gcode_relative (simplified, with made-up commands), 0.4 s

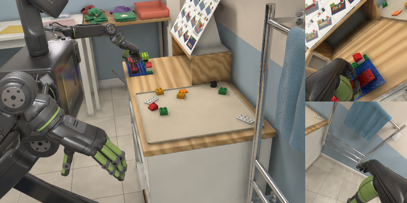R 240 -439 243, 0 0 -100, 100 0 0, 96, tips 15 -12 123, 21 106 124, 4 106 125, -13 107 122, -28 104 102. L 252 666 41, 0 0 -100, -99 -15 0, 0, tips 18 -36 107, 19 -57 108, 6 -43 74, -10 -40 66, -21 -39 59. Base. Camera 391 -976 679, -3 88 -47, 100 0 -6

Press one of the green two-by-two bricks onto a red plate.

T1 G91 G1 X0.2 Y0.4 Z0.1
T2 G91 G1 X-0.2 Y-0.1 Z25.9 A0.0 B0.0 C0.0 S27.1
T2 M100 (thumb) -1.5 15.2 0.2
T2 M100 (index) -2.4 -14.9 0.0
